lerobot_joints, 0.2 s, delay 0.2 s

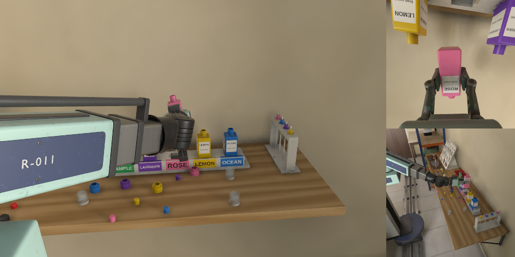R joints 37 73 47 47 93 -36 69, 694 -319 181, 98 0 -21, -3 99 -16, 39. Torso joints 702. Camera -198 -315 530, 91 -5 -40, -7 -100 -3
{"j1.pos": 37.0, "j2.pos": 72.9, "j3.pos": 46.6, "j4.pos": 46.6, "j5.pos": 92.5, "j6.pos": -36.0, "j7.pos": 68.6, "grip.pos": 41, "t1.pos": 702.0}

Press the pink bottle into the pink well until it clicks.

{"j1.pos": 36.7, "j2.pos": 63.7, "j3.pos": 60.9, "j4.pos": 60.9, "j5.pos": 114.7, "j6.pos": -40.7, "j7.pos": 54.7, "grip.pos": 0, "t1.pos": 702.1}
